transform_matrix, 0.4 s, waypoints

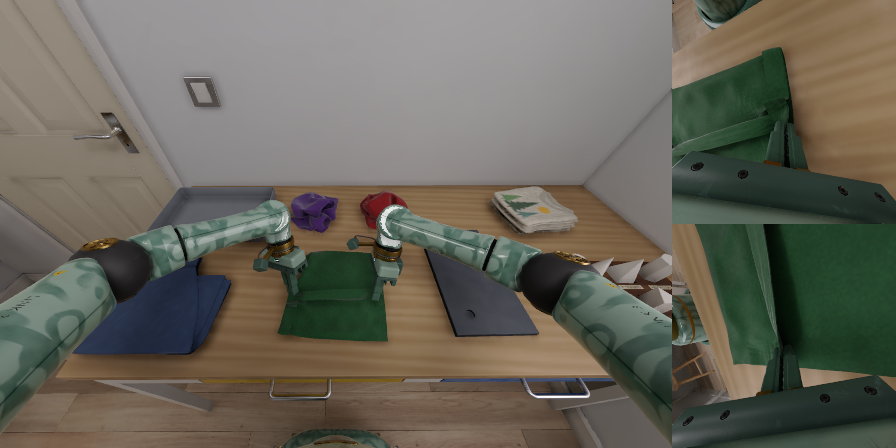R 443 -105 23, -38 15 -91, 92 1 -38, 2. L 458 118 22, -39 -14 -91, 46 83 -33, 2. Base. Head 0 46. Camera 146 0 598, 70 0 -72, 0 -100 0
right matrix: 0.050 0.923 -0.381 0.443 0.989 0.007 0.145 -0.105 0.137 -0.384 -0.913 0.023; gripper: 0.002
left matrix: -0.798 0.460 -0.389 0.458 0.546 0.826 -0.143 0.118 0.255 -0.326 -0.910 0.022; gripper: 0.002
base: 0.000 0.000 0.000
head: -0.001 0.800

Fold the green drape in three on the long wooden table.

right matrix: 0.050 0.926 -0.375 0.442 0.989 0.006 0.147 -0.105 0.139 -0.378 -0.915 0.023; gripper: 0.000
left matrix: -0.800 0.462 -0.382 0.458 0.545 0.826 -0.143 0.118 0.250 -0.322 -0.913 0.022; gripper: 0.024
